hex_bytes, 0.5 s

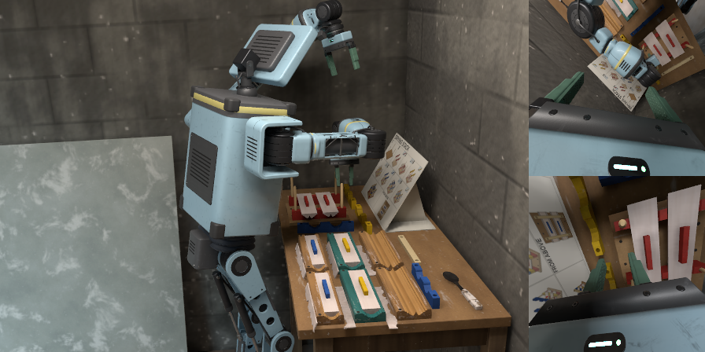R 279 742 2080, 1 99 -15, -100 0 -4, 40. L 270 289 1998, 24 96 -15, -55 26 79, 110. Base. Camera 877, -2 32 95, 100 5 0

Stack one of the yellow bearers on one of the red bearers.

BB059EA888008017E6A3B800800800800800800000800800800
